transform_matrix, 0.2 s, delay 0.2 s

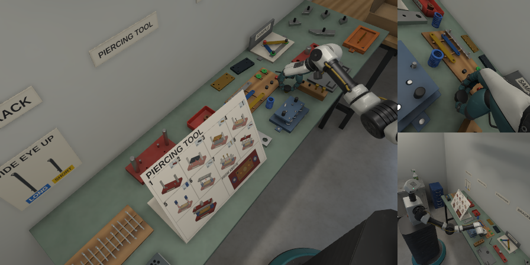R 587 -539 30, -1 1 -100, 97 24 0, 25, tips 15 27 124, 24 67 125, 6 67 125, -10 40 60, -21 40 54. Base. Camera 384 379 917, 35 -46 -82, -81 -58 -2
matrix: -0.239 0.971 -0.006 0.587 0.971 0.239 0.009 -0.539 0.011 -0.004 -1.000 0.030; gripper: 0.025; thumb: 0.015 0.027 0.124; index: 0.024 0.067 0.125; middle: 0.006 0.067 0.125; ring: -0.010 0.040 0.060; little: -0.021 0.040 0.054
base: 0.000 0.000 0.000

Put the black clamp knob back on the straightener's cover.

matrix: -0.360 0.933 -0.009 0.585 0.933 0.360 0.010 -0.533 0.013 -0.005 -1.000 0.081; gripper: 0.010; thumb: 0.017 0.049 0.117; index: 0.023 0.056 0.122; middle: 0.006 0.057 0.121; ring: -0.010 0.041 0.057; little: -0.021 0.041 0.052
